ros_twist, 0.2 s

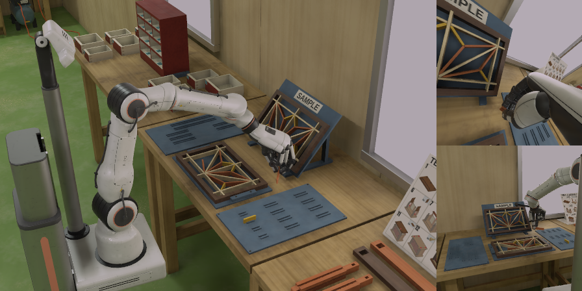R 667 54 70, 10 -5 -99, 85 -52 11, 0, tips 21 57 176, 33 78 178, 10 78 178, -14 61 80, -31 59 72. Base. Camera -160 -1535 1233, 30 80 -51, 93 -36 -2

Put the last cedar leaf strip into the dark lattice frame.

twist: {linear: {x: -0.098, y: 0.121, z: 0.005}, angular: {x: 0.06, y: -0.01, z: 1.25}}
gripper: {position: 0.000}
thumb: {thumb_x: 0.000, thumb_y: 0.000, thumb_z: 0.000}
index: {index_x: 0.000, index_y: 0.000, index_z: 0.000}
middle: {middle_x: 0.000, middle_y: 0.000, middle_z: 0.000}
ring: {ring_x: 0.000, ring_y: 0.000, ring_z: 0.000}
little: {little_x: 0.000, little_y: 0.000, little_z: 0.000}
cmd_vel: {linear: {x: 0.000, y: 0.000}, angular: {z: 0.00}}
